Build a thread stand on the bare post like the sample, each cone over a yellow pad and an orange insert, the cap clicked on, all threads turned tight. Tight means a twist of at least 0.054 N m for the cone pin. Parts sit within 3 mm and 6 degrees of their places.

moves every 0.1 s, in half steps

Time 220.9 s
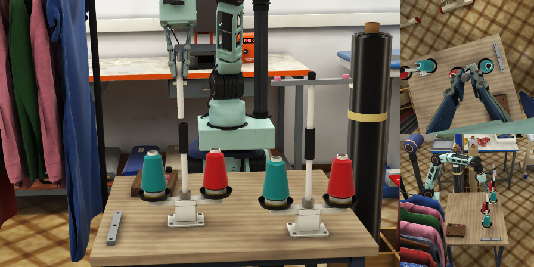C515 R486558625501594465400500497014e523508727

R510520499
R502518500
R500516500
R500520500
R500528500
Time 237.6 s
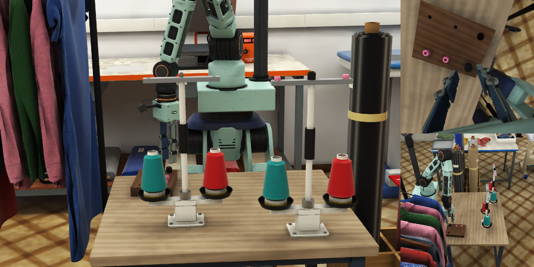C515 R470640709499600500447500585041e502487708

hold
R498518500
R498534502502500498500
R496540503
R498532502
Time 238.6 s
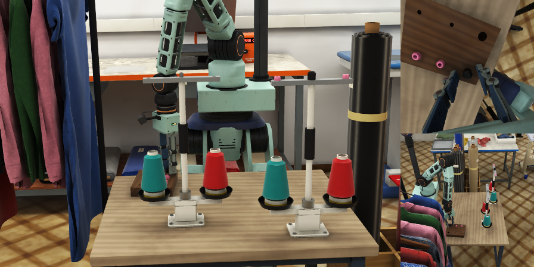C515 R470649710500600501447500585041e492494704

R500500500500500502471
hold
R500500500500500500500
hold
hold
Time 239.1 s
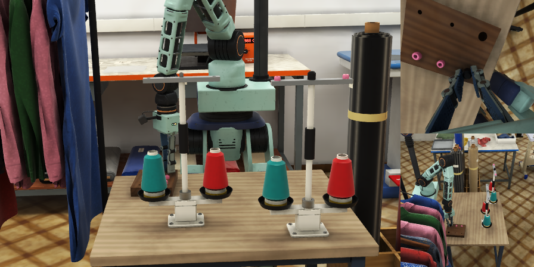C515 R470649710500600501447499585019e492494704

hold
R500498500
R500492500500500500490
R500480498
R504456485500494500500
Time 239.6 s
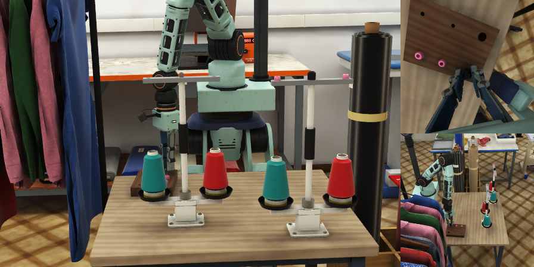C515 R470646709500600500447499585018e494492705

R506432473500490500500
R509414464502488500500
R511404460502486500500e606456534
R511402460502484500500e591460544
R510402458500484500500e572462555
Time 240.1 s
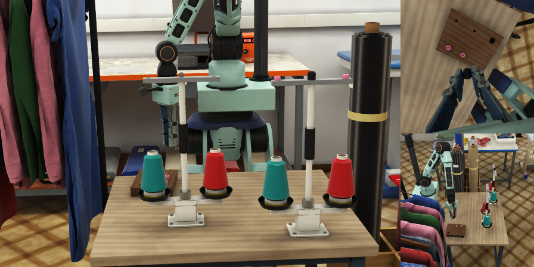C515 R472621699500600500436500577018e519480714

R510404458500486500500e554466559
R510402458502486500500e539470561
R510400456502484500500e527474563
R508402455502484498500e516478558
R510404452500484498500e507482552
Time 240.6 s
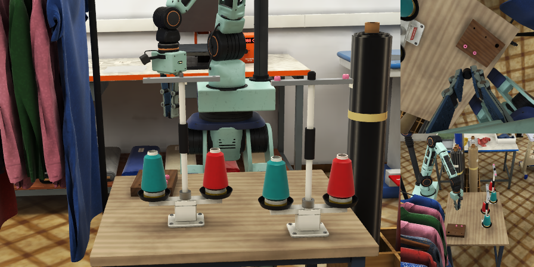C515 R475597688500600500427499568018e528472731

R510406452500484500500
R511406448500482500500
R511404444500480500500
R512408440500478498500
R514412438500478498500
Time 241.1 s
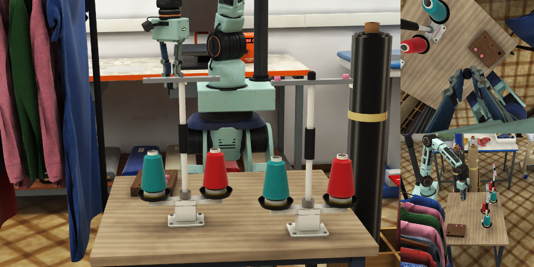C515 R478570673500600500415500553018e528470739

R515414431500478500500
R518420427500474500500
R519432419500472498500
R520440410500468498500
R521456404500466500500e509538420
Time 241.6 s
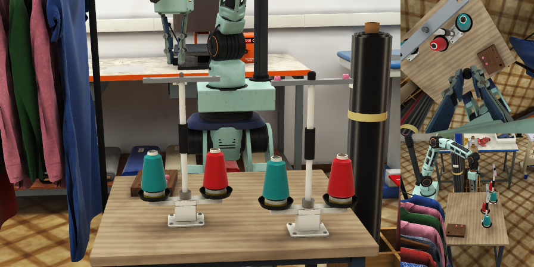C515 R482552654500600501406499533018e530474727

R522468398498464500500
R524476392498464498500
R522482394498464498500
R518498411498470498500
R517510433498476498500
